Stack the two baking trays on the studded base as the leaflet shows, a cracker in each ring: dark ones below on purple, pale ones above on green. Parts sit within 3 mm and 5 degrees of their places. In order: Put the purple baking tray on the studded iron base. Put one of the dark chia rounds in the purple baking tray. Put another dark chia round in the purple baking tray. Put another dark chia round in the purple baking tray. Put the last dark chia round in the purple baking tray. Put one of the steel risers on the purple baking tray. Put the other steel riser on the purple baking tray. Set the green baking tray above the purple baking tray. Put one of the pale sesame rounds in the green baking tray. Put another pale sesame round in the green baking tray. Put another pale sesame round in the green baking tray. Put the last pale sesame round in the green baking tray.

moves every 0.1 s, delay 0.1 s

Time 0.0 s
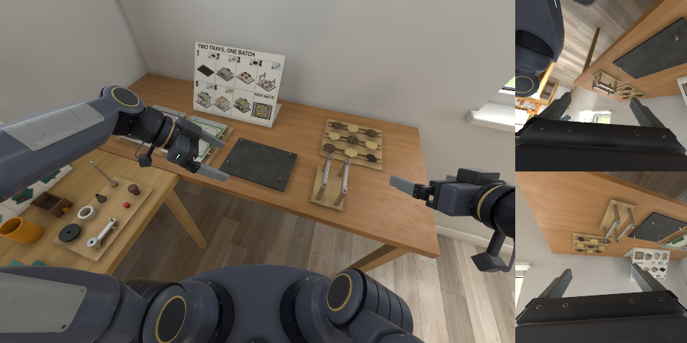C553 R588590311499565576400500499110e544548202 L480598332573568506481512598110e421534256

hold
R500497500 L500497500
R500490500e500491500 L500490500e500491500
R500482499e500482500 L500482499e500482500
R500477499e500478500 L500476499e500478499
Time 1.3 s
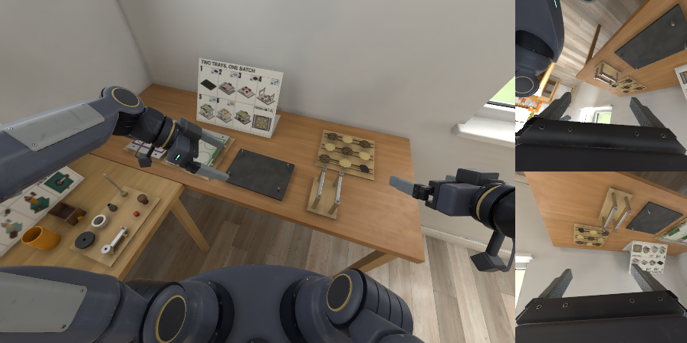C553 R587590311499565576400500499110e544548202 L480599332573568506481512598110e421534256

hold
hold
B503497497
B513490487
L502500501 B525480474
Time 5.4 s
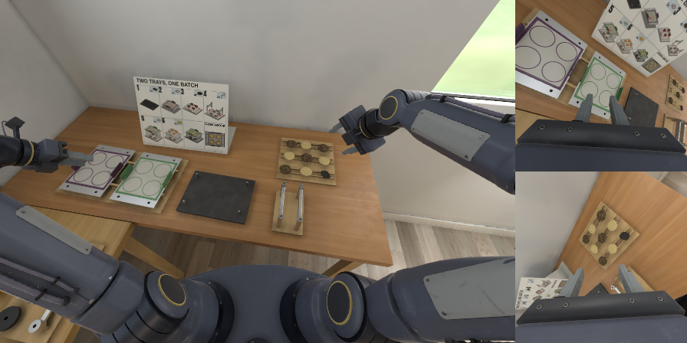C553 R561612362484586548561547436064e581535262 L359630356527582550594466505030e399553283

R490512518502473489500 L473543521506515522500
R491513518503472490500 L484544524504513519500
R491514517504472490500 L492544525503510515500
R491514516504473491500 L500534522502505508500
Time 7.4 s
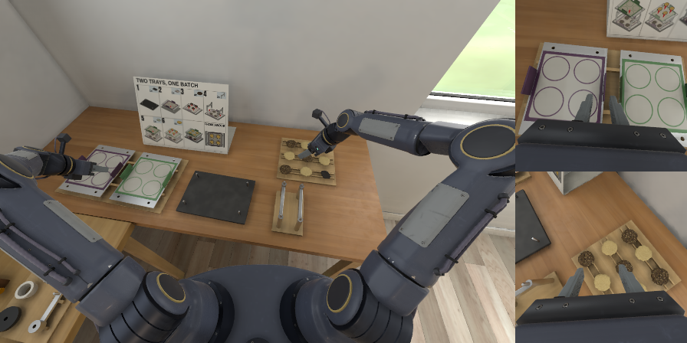C553 R547649386461587531562500578064e595561303 L349658371511584553598500479030e391568294

hold
R501499499 L501498499
R502498499
hold
hold
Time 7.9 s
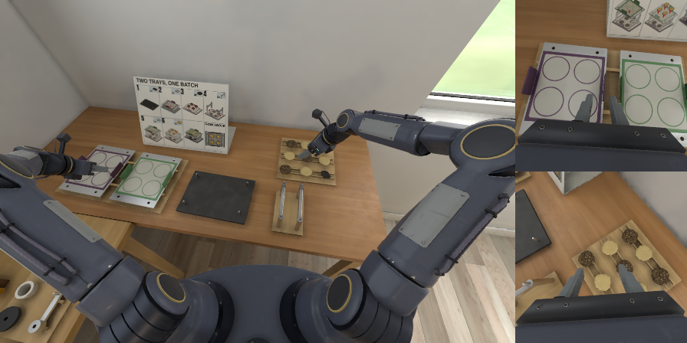C553 R548649385461587531562500578064e595561302 L349658371511584553598500479030e392568294

hold
L505507505
L508515512
L510522517
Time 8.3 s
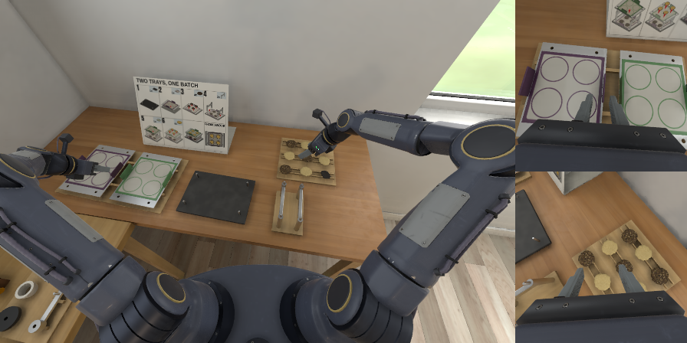C553 R548649385461587531562500578064e595561302 L351662374511584553598500479030e391571296

L508523516500501500500
L506519513
L504514509
L502507505
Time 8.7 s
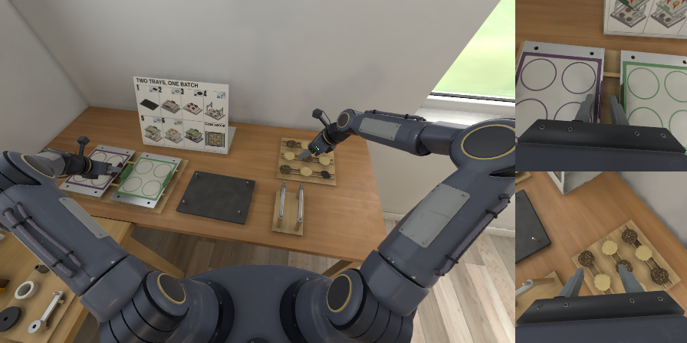C553 R548649385461587531562500578064e596561302 L353670380512584553598500478030e391578301

hold
hold
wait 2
L500499499501500500470
hold
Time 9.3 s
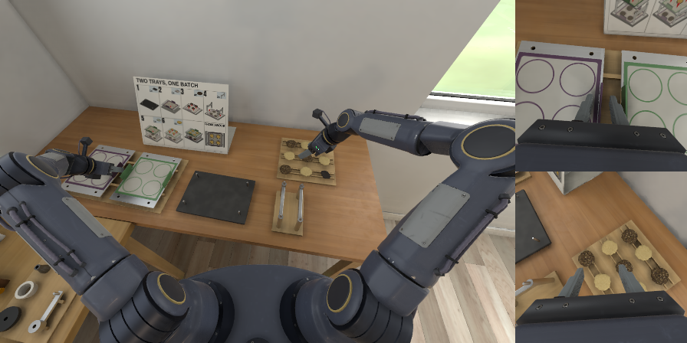C553 R548649385461587531562500578064e595561302 L353671381512584553598500478030e390578301

hold
hold
hold
hold
